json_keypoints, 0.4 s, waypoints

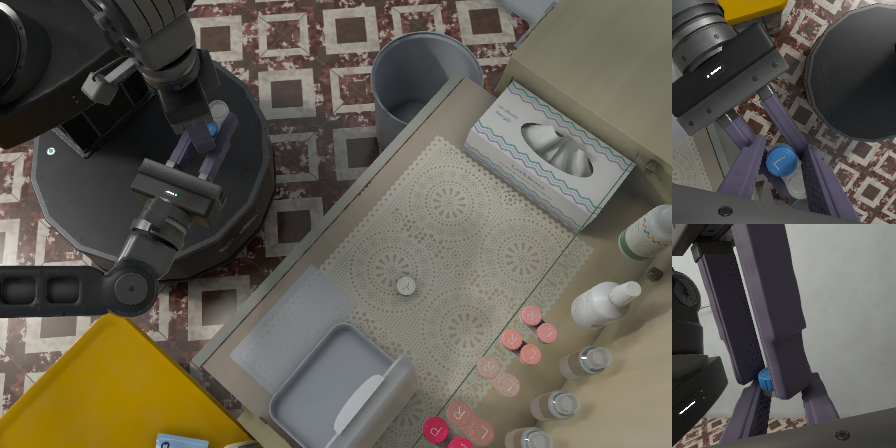R 395 -4 196, -33 95 0, 95 33 0, 28. L 400 -38 222, 0 0 -100, -88 47 0, 38. Camera 796 -217 961, -22 25 -94, 76 65 0
{"right": {"points": [434.1, -117.6, 195.4, 372.7, -11.8, 195.7, 417.6, 3.6, 195.6]}, "left": {"points": [399.8, -38.0, 342.3, 374.0, -23.8, 222.3, 425.5, -51.4, 222.2]}}

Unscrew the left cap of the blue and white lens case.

{"right": {"points": [434.3, -117.5, 195.4, 385.8, -7.3, 195.7, 404.7, -0.8, 195.6]}, "left": {"points": [400.0, -37.7, 342.5, 391.1, -32.7, 222.5, 409.1, -42.3, 222.5]}}
